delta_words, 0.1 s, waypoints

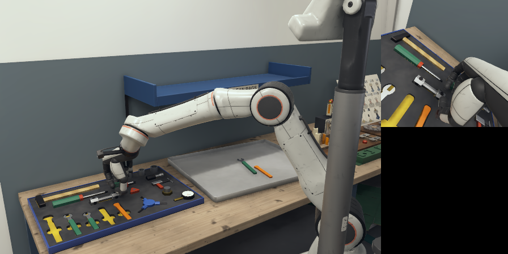R -264 573 1123, -2 100 3, -58 -3 82, 10, tips 24 44 154, 25 89 156, 9 61 102, -14 57 88, -30 55 80. Base. Camera 1436, 0 29 96, 100 1 0

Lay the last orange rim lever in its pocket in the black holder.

R right 49 up 7 away 20 tipnear 1 ccw 7 tipleft 1 open 1t500500500i500500500m500501502r500500503l501499503 B500500501
